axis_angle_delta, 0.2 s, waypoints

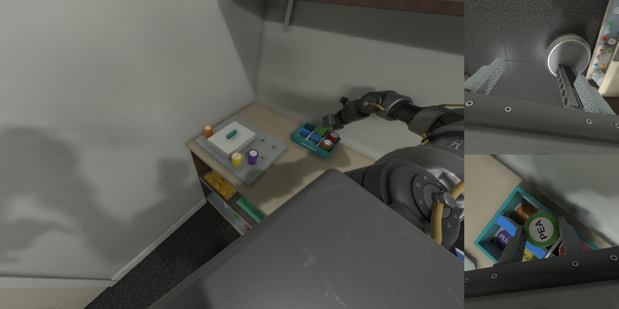R 374 -815 98, 49 -28 -83, -48 -87 1, 49. L 305 390 368, 0 0 -100, 0 -100 0, 110. Base. Head -34 50. Camera 114 -44 633, 53 -36 -77, -56 -83 0

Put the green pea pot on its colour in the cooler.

right position: -0.1 0.0 -2.1; rotation: -0.75 -0.35 -0.56 0.2; gripper: 4.5
left position: 0.0 0.1 0.0
base: 0.0 0.0 0.0
